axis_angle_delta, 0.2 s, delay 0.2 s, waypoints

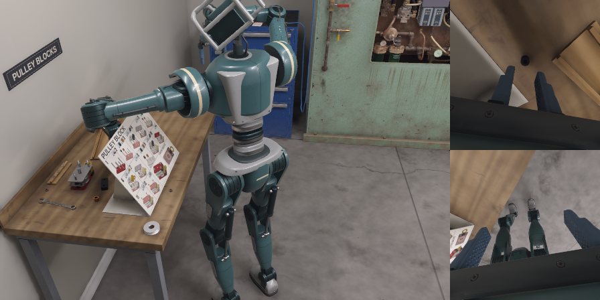R 397 -128 350, 0 0 -100, 0 -100 0, 110. L 375 420 89, 0 0 -100, 100 -2 0, 31. Base. Camera -1119 850 1042, 69 -46 -56, -58 -81 -4

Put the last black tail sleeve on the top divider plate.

right position: 0.0 0.0 0.0
left position: 0.1 -0.6 -4.0; rotation: 0.00 0.00 -1.00 1.5
base: 0.0 0.0 0.0
